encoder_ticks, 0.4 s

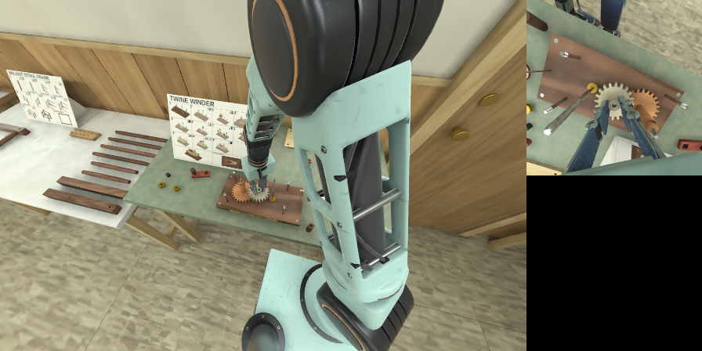R joints -55 27 -15 123 14 31 -11, 327 269 87, 0 1 -100, -66 75 0, 23. Torso joints 385. Base. Camera -11 155 691, 55 16 -82, 27 -96 0
1417,2353,1872,3447,2204,2404,1920,23,385,0,0,2048

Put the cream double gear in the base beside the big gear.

1418,2360,1874,3448,2205,2397,1921,0,385,0,0,2048
